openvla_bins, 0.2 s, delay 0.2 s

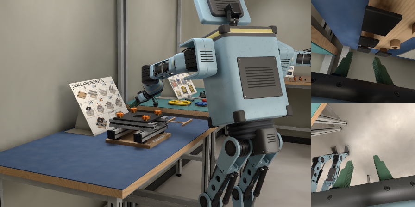R 657 -108 2453, 0 99 17, 82 -10 57, 48. L -140 14 2534, -68 53 51, -51 15 -85, 48. Base. Camera 525, 1 -98 -17

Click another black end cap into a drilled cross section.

128 128 128 128 128 128 111 129 138 128 127 128 129 111 128 128 128
